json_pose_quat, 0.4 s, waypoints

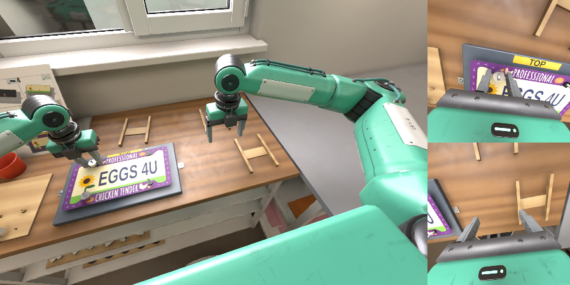R 500 -167 117, 0 0 -100, 0 -100 0, 92. L 563 274 50, 1 0 -100, 0 -100 0, 34. Base. Head -16 48. Camera 131 -21 523, 64 -19 -75, -28 -96 0
{"right": {"position": [0.500, -0.167, 0.117], "rotation": [0.002, 1.000, -0.002, 0.002], "gripper": 0.092}, "left": {"position": [0.563, 0.274, 0.050], "rotation": [0.001, 1.000, 0.001, 0.004], "gripper": 0.034}, "base": [0.000, 0.000, 0.000], "head": [-0.281, 0.839]}

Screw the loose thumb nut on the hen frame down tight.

{"left": {"rotation": [0.002, 0.999, -0.051, 0.003], "gripper": 0.012}, "head": [-0.282, 0.838]}
